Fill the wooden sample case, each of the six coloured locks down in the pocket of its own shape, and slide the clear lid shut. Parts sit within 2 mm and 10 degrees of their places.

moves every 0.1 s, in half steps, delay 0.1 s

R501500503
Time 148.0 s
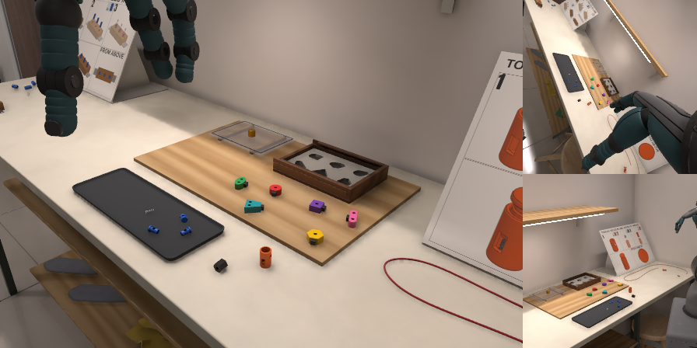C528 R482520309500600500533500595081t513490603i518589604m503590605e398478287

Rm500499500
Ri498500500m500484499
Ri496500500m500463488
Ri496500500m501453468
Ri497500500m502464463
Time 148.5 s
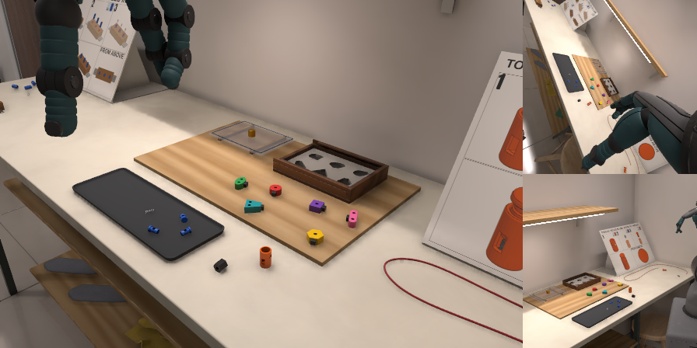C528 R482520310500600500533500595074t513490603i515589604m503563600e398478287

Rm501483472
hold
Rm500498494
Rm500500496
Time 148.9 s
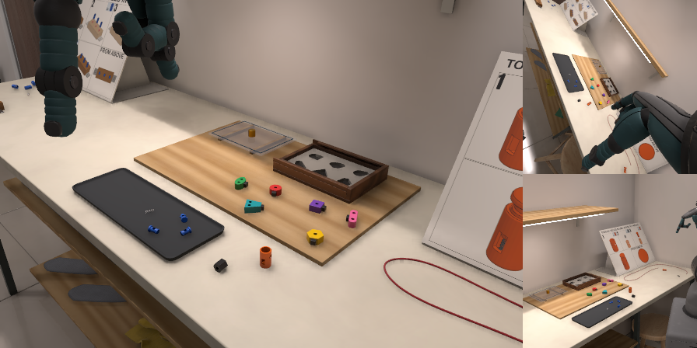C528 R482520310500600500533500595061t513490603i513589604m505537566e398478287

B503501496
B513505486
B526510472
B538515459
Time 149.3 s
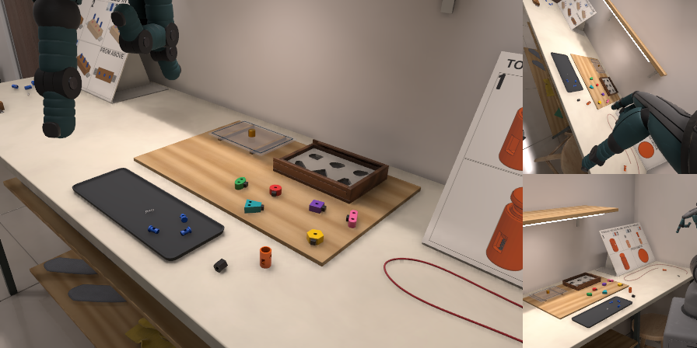C528 R482520310500600501535500594061t513489603i513589604m505537563e398478289

B548518448
B555520440
B560521434
B561522433
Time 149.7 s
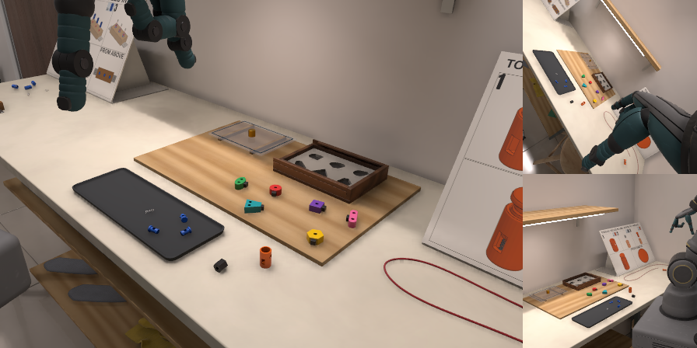C528 R482520318500600500549500587061t513489603i513589604m505537563e396478308

B559521435
B554519440
B547517448
B537514459
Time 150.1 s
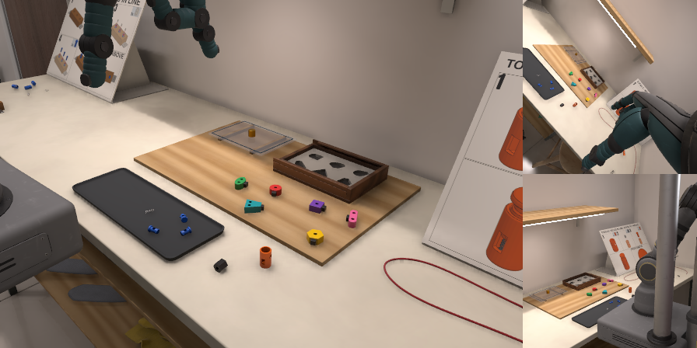C528 R483520327500600500564500576061t513489603i513589604m505537563e397478333

B525510472
B512505487
hold
hold
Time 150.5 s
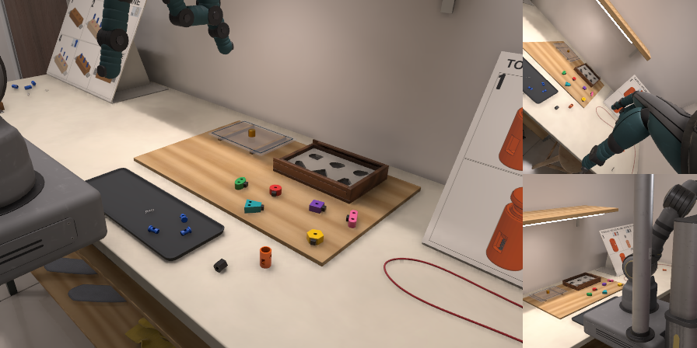C528 R485520331500600500570500572061t513489603i513589604m505537563e399478345

hold
hold
hold
R502508501e500508500
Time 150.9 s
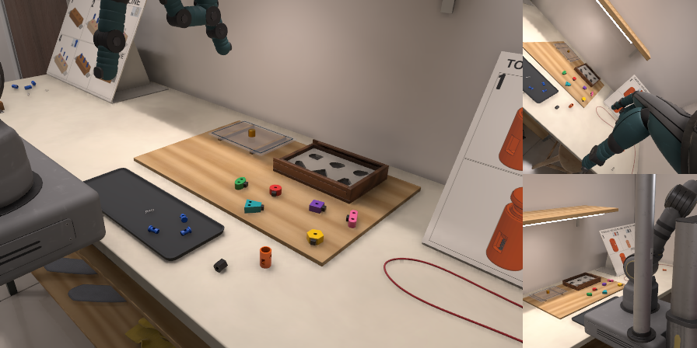C528 R484520330500600500569500572061t513489603i513589604m505537563e399478345

R502522501e500524500
R502542501e500542500
R502556501e500554500
R502560501e500558500
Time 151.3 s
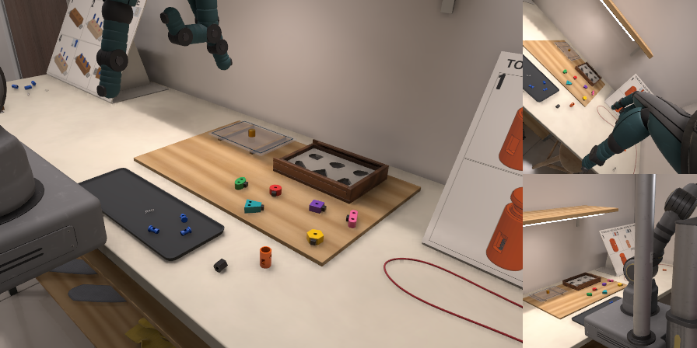C528 R484524330500600500569500572061t513489603i513589604m505537563e399481345

R501554503e500556500
R501536503e500542500
hold
R502506501
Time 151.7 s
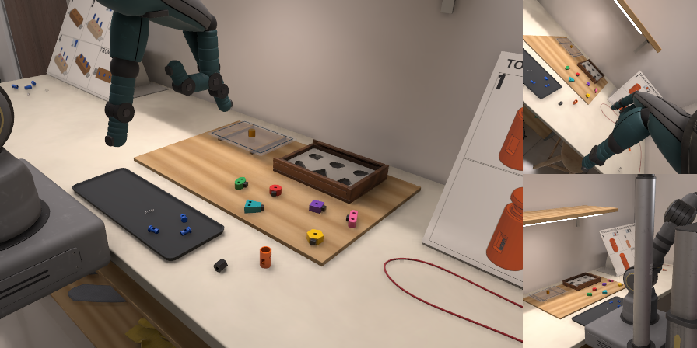C528 R484532330500600500569500572061t513489603i513589604m505537563e399490345

hold
hold
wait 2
R505498508498498499500
R510492522496494495500
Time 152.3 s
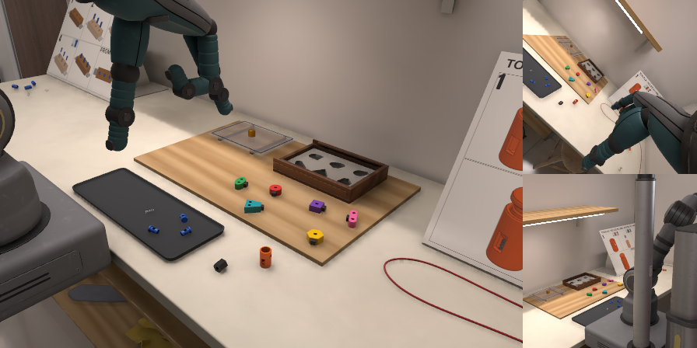C528 R484532330500600500569500572061t513489603i513589604m505537563e399491345

R518484544494488491500e500488526
R526480568490482486500e503480542
R535480595486476484500e508474556
R542490618483470485500e514474565
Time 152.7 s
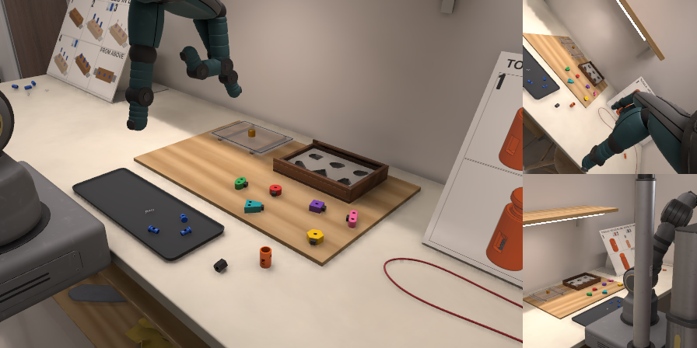C528 R488530339507600495563499578061t513489603i513589604m505537563e399489350

R548508640483464485500e520474574
R548534654483460489500e532476578
R546564662487458494500e542478580
R539596661490460501500e554484576
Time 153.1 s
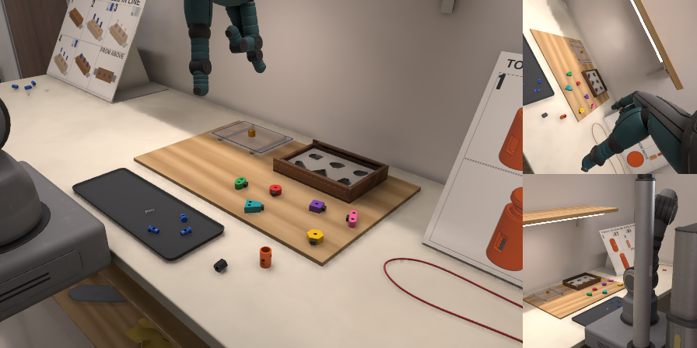C528 R495531358514598489548503587061t513489603i513589604m505537563e402485359

R528622656496462507500e566490569
R514640645502464513500e572496559
R498648633507468516500
R484646617510472518500
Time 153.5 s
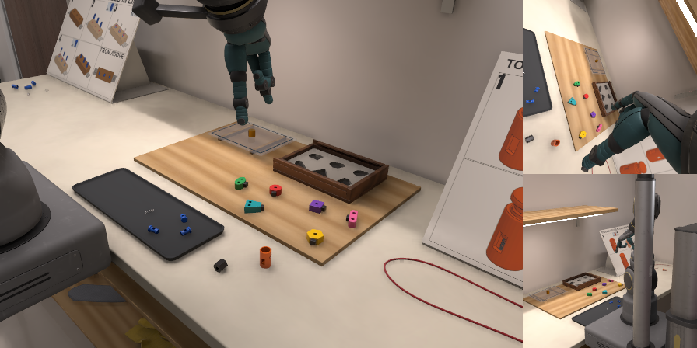C528 R499550382513598489529507595061t513489603i513589604m505537563e411483370

R473634601513478517500e566510522
R467614583513484517500e558512512
R467590564512488515500e547510503
R471566550512492512500
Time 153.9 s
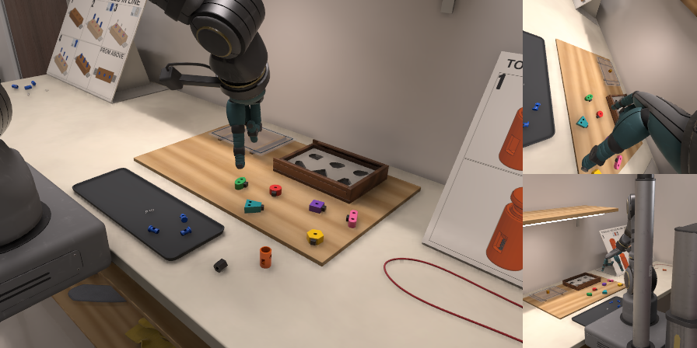C528 R495571398504600496517504598061t513489603i513589604m505537563e422484375

R479542534
R488522519
R495510509502498501500
R499502502
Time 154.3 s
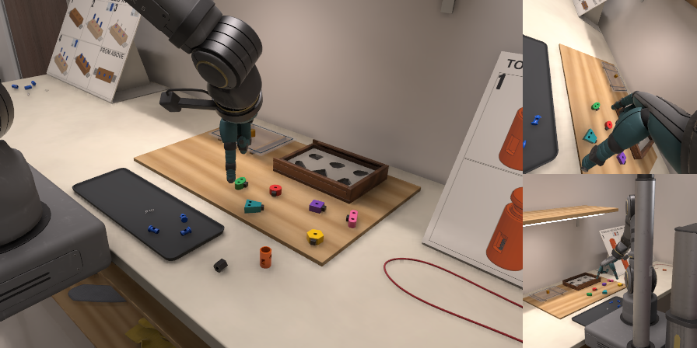C528 R491578404500600500514500599061t513489603i513589604m505537563e427485375

hold
hold
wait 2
R512514507t500505501i500495501
R525532513t500511501i500490501
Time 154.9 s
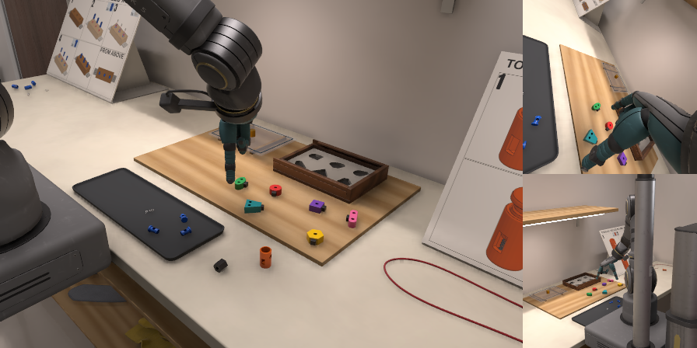C528 R491578404500600500514500599061t513489603i513589604m505537563e427486375

R535558519t500512501i500488501
R537572520500498500500t500513500i500487500
R526562516t500512500i500487500
R515542509t500512500i500488500
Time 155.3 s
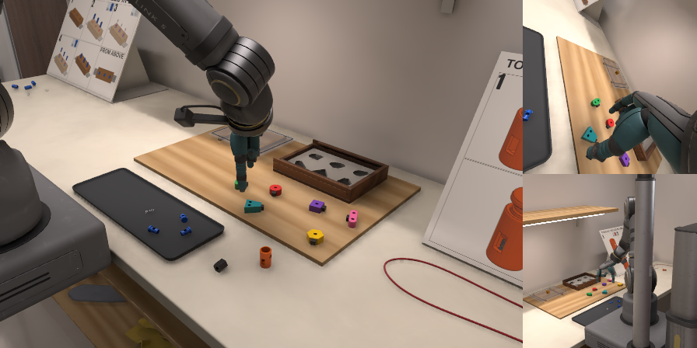C528 R495585406500600500513500599042t513502605i513576605m505537563e435488376

Rt500502500i500498500
R502508501t500509499i500492499m501500499
Rt499500500i500498500m501500500
Rt500503500i500496500
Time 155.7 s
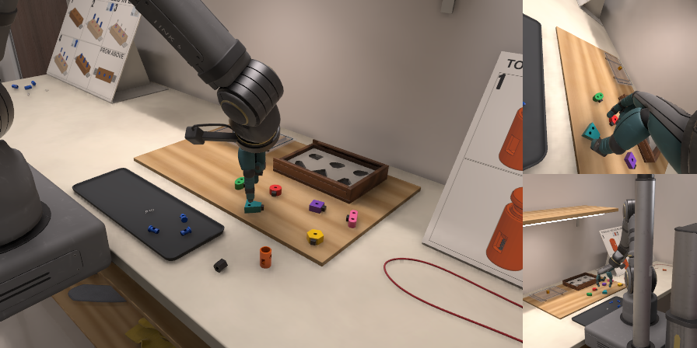C528 R497590407500600500513500599028t513511604i513566605m505537562e440490377

Rt500501500
Rt501514498i501487498m500500498
Rt500501500i499499500m499500500
Rt500506499i500495499
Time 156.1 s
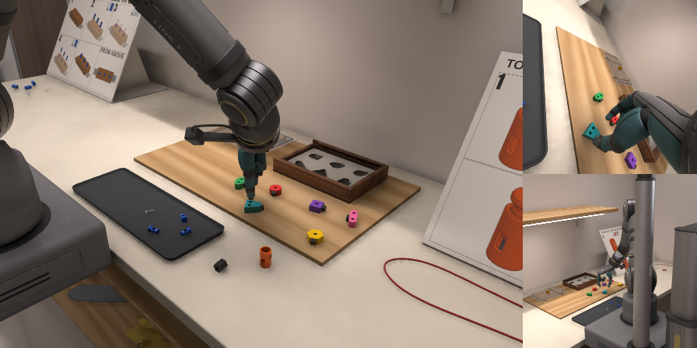C528 R497590407500600500513500599013t513520604i513556604m505537561e440490377

Rt499497501i499506501m500500501
Rt500498501
hold
hold
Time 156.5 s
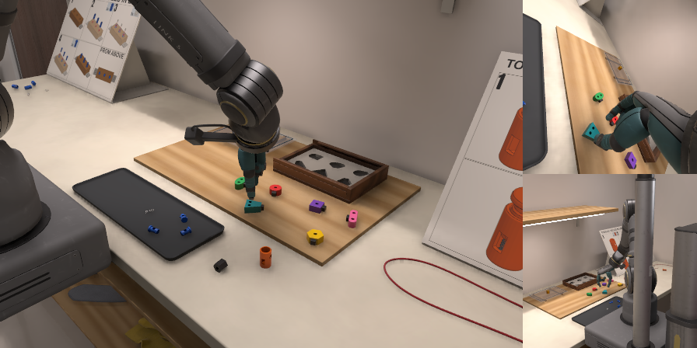C528 R497590407500600500513500599020t513517605i513562605m505537562e439490377

hold
R502514504
R504528505
R504540505
R502542504
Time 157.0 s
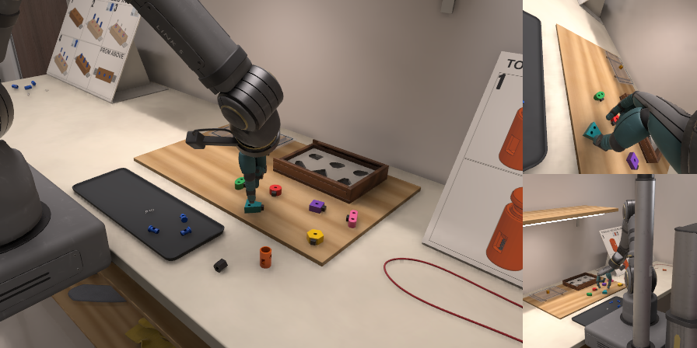C528 R497593408500600500513500599020t513517605i513562605m505537562e441491377

R501536503
R500526500t500505500i500497500
Rt500507500i500495500
R500506500t500507500i500495500
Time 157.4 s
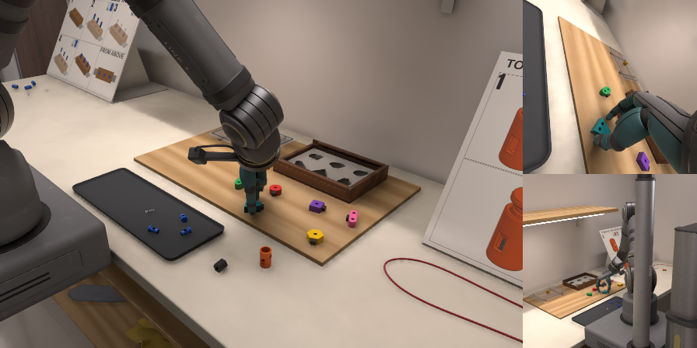C528 R498598408500600500513500599018t513519605i513561605m505537562e445493377

Rt500507500i500495500
Rt500507499i500495500
Rt500508499i500495500
R501506503502500501500t500509499i500494500
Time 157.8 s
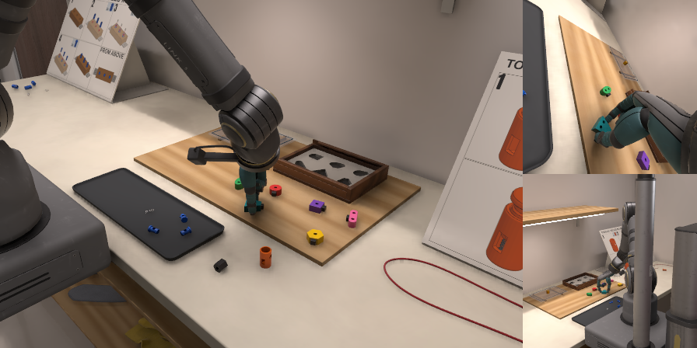C528 R497598408500600500513500599012t513522605i513554605m505537562e445493377

Ri501494500
Rt500504499i500497499
Rt501509497i501492497m500500499
Rt501514495i502488495m500500497
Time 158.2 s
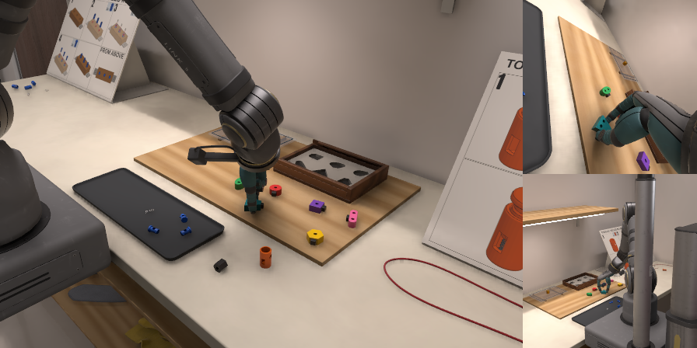C528 R497598408500600500513500599008t512524605i513552606m505537562e445494377

Rt501516495i502487495
R502502501m500500497
R502492501t502515495m500500497
R502478501
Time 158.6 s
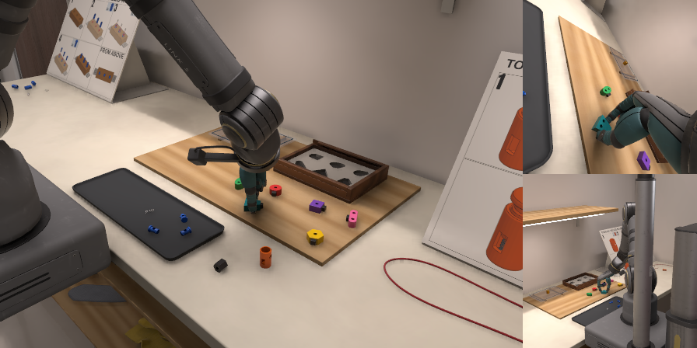C528 R497598408500600500513500599007t512525605i513550605m506537559e445494377

R502460501500500500500t502513496i502490497m500500497
R502448504500504500500t501508498i501493498
R518454516500518500500t501506499i501494499m500500498
R538464533500538500500m500500498
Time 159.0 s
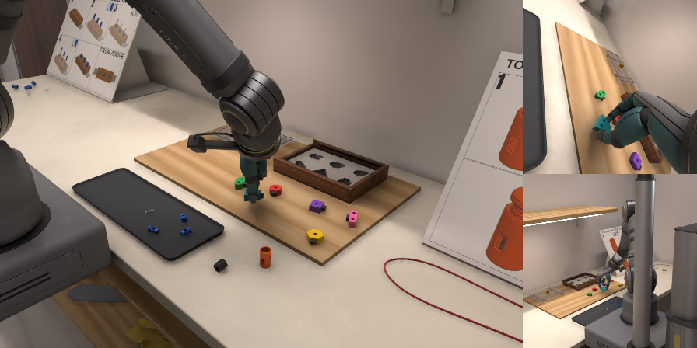C528 R498593408500600500514500599006t513526604i513552605m506537556e442492377

R562474555500564500500
R581480571500584500500
R591486582500596500500t501508498i501493498
R596492585500600500500t501509497i501492497
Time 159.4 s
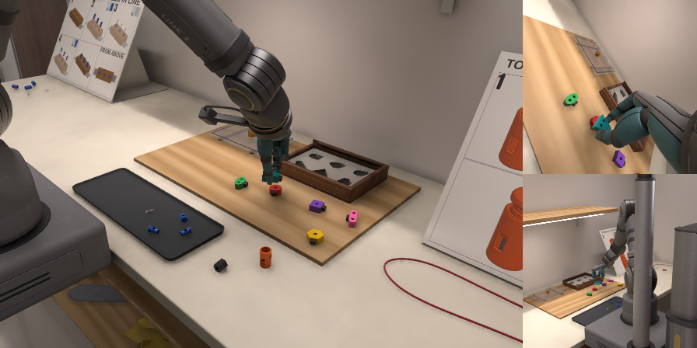C528 R507588416499600500546501589007t513525605i513552606m506537554e440491379

R597498586500602500500t501511497i502490496m500501499
R596502585501602498500t501512497i502489496
R585504576500588496500t501513496i502488496
R569506564501570494500t501514496i502487496
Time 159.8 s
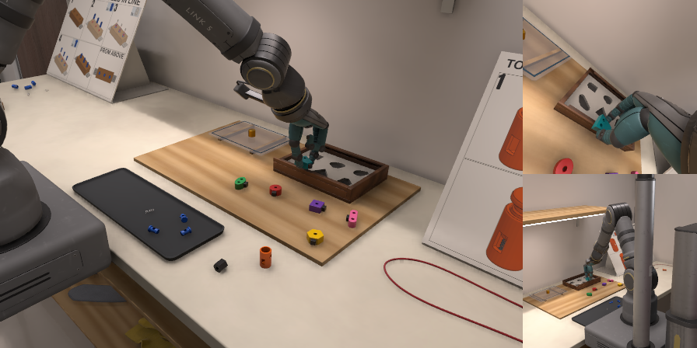C528 R522589429497600500586503551007t513526605i514551605m506538553e442494392

R545504542500544493500m500500499
R524506522i502486495
R509506508
R503504502t501509498i501490497
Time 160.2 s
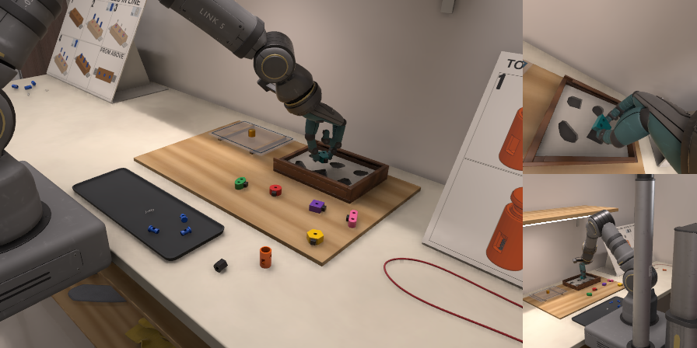C528 R529590436499600500596500529006t513526604i514552605m506538553e440502409

Rt501506498i501494498
Rm500500501
hold
Ri500494498m500499502
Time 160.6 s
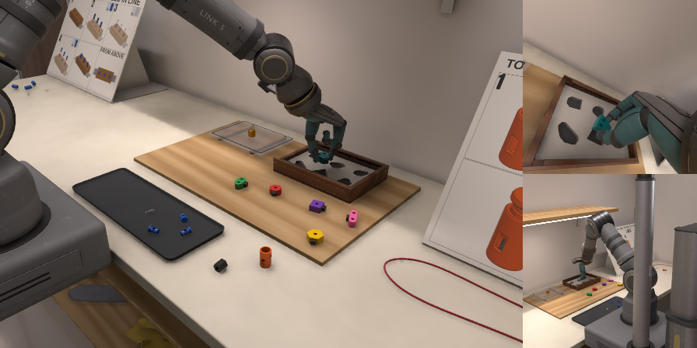C528 R529590436500600500596500528007t513525604i514552605m506538553e440503410

hold
hold
R498500487500502500500
R496502479
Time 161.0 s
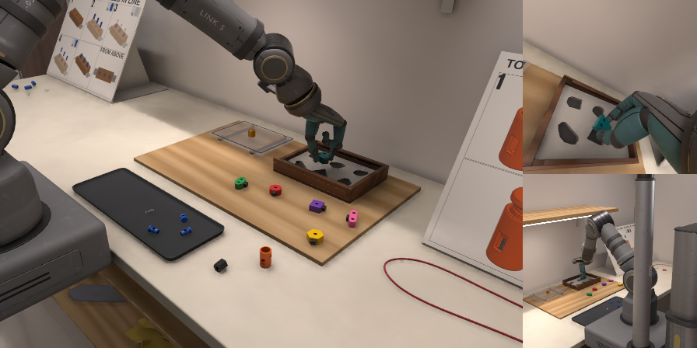C528 R529590436500600500596500529007t513525604i513552605m506537554e440503410

R496508479
R498516487499502502500
R500522496
R501526498
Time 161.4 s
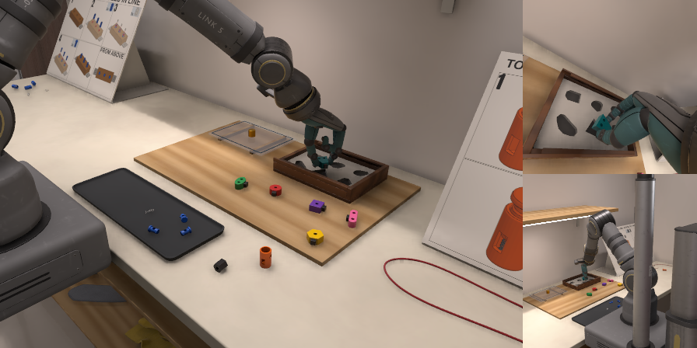C528 R529592433500600500596500527007t513525604i513552605m506537554e440502408

R501524498
R501520498
R500516500
R500512500
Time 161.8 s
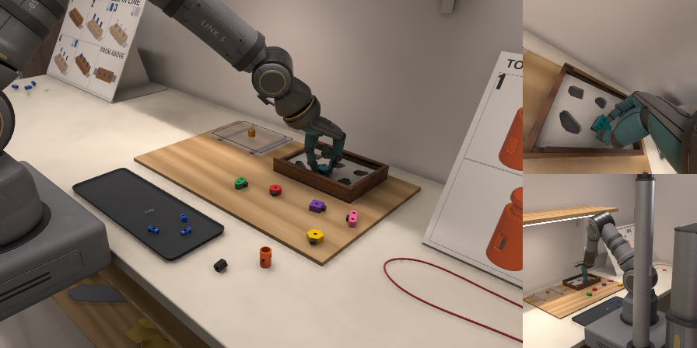C528 R529595433500600500596500527007t513525604i513552605m506537554e442503409

Rt500508498i501492498
R500512500t500510498i501491498m500501499
Rt501511497i502490497
Rt501512497i502489497
Rt501514496i502487496m500500499
hold
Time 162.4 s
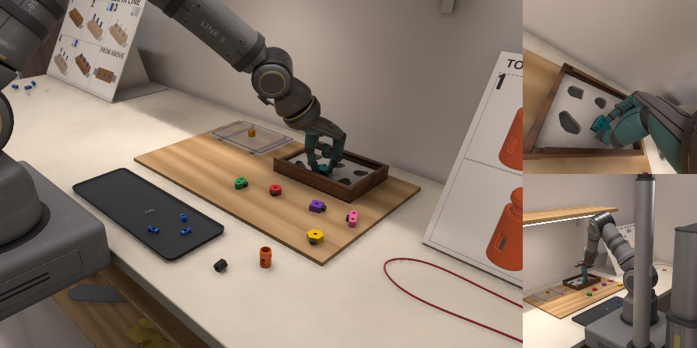C528 R529595433500600500596500527007t513525604i513551605m506538553e442503408

Rt501515496i502487495
hold
hold
R497508501499496502500
R497506501500492500500
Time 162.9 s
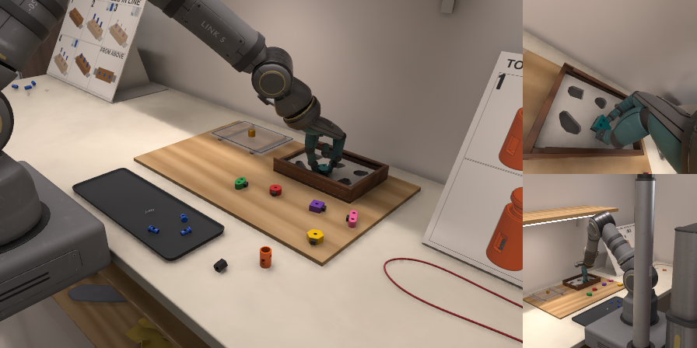C528 R529595433500600500596500527007t513525604i513551605m506538553e442503408

R497506501500492500500
hold
R499510502
R500512500
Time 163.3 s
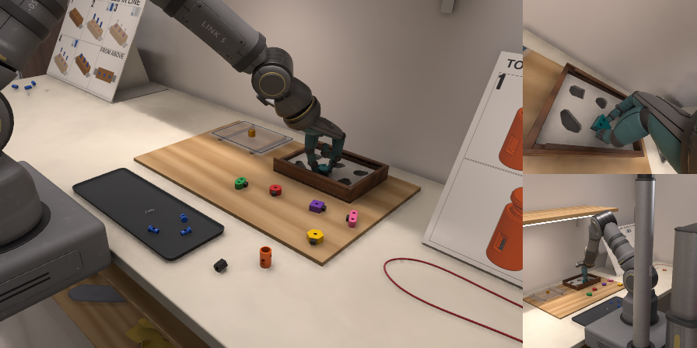C528 R529595433500600500595500530006t513526604i513551605m506538553e443503407

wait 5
R499510502
R499506502
hold
Rt500513496
R500510500
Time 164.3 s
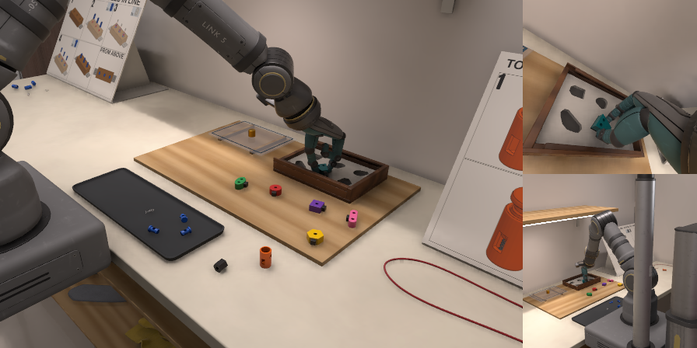C528 R529595433500600500595500530006t513526604i513551605m506538553e443503406

R500512500
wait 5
R498510499
R498506499
hold
hold
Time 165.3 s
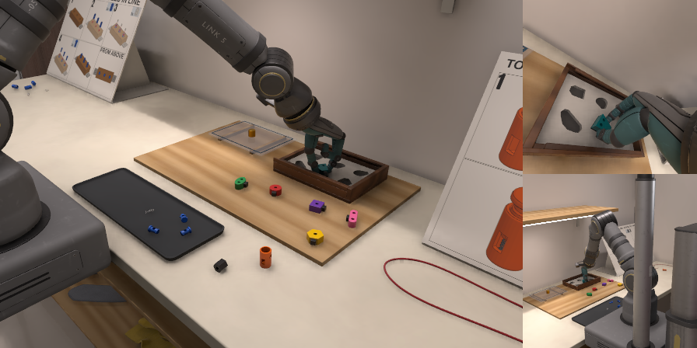C528 R529595433500600500595500530006t513526604i513551605m506538553e443503406

R498510499
R498512499
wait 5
R500508500t499510497i502488496
R500504500499498502500t499508498i502490497
R500502500t498507498i501492497
R500500500t498506499i501493498
Rt498505499m500500501
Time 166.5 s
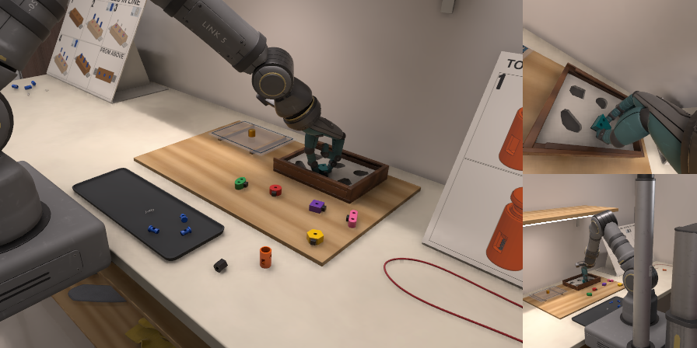C528 R529595433500600500595500531006t513526604i513552605m506538553e443503406

Rt499505499i501494499m500500502
hold
Rt500504499i501495499m500500502
Rm500499502
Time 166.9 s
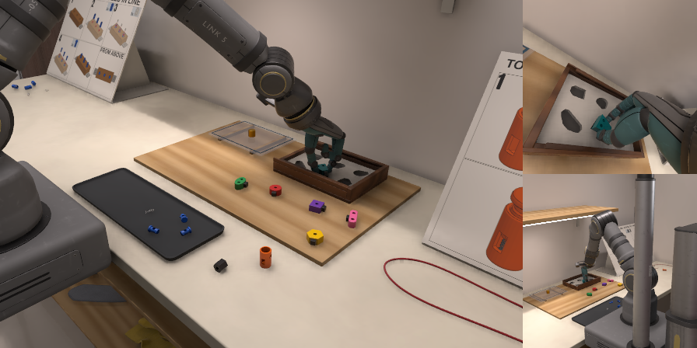C528 R529595433499600500595501531007t512525605i513552605m506538554e443502406

hold
R500500500500504500500
R500500500501510498500
R500498500502512497500
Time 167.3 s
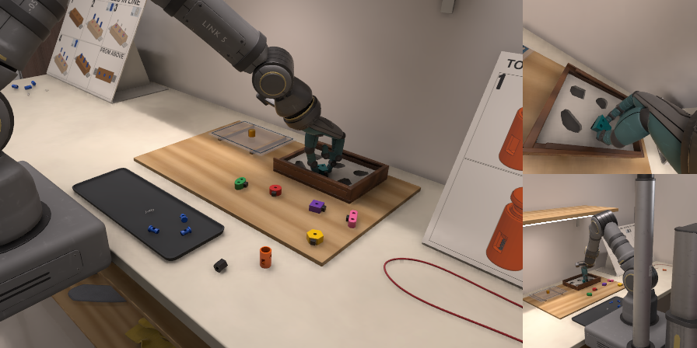C528 R529595433500600500595500530007t512525605i513552605m506537556e443502406

hold
R500500500497504498500
R499502502489502495500
R498502503480500495500
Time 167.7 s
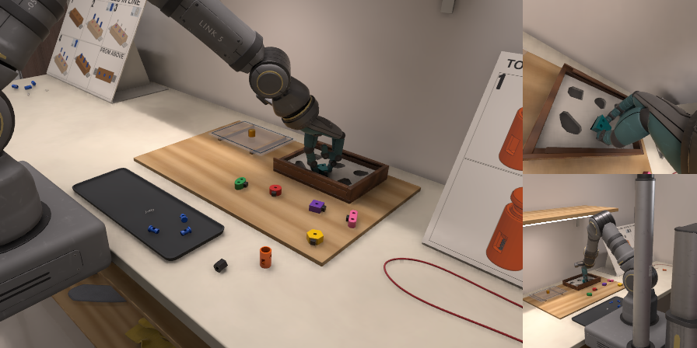C528 R529595433501600500597499526007t512525605i513552605m506537556e442503408

R499502506475500491500
R500500504476500492500t502505499m499500501
hold
hold
